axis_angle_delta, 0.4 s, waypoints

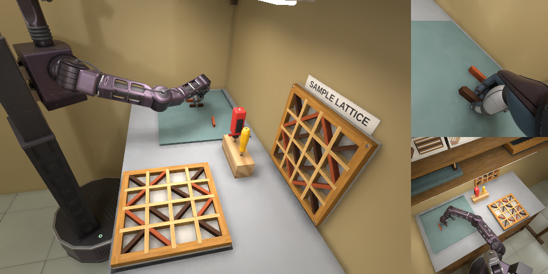R 623 -224 25, 0 0 -100, 57 82 0, 8, tips 12 29 105, 20 49 106, 6 49 106, -8 34 52, -18 33 47. Base. Camera -123 -988 614, 59 53 -61, 70 -71 5

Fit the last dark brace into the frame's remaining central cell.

position: -0.3 -0.2 2.5; rotation: 0.36 -0.24 -0.90 1.1; gripper: 0.0; thumb: 0.1 1.1 -0.3; index: -0.1 -0.4 -0.1; middle: 0.0 -0.5 -0.2; ring: 0.0 0.0 -0.2; little: 0.0 0.1 -0.2
base: 0.0 0.0 0.0
